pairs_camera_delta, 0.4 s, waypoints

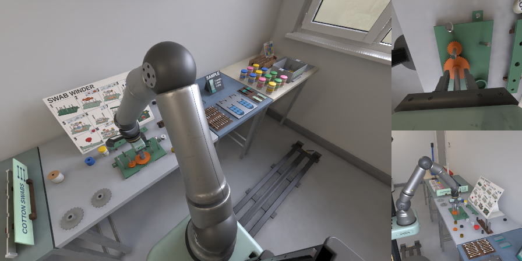R -261 111 745, 0 68 73, -63 -57 53, 34. Base. Camera 675, 0 -68 -73

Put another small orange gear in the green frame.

position x=+7 y=-62 z=-64 rotation rx=-0.1 ry=+0.0 rz=+0.0
